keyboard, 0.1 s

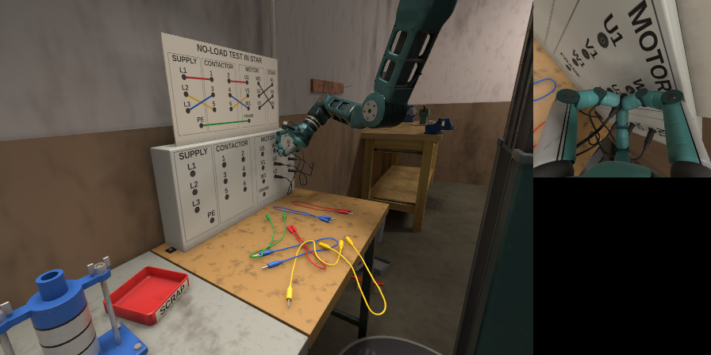R 44 167 967, -68 59 44, 21 -41 89, 7, tips 0 -13 136, 7 4 132, -12 7 135. Base. Camera 381, -1 27 96, 100 4 0

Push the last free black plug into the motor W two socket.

> r1 i2 j3 x7
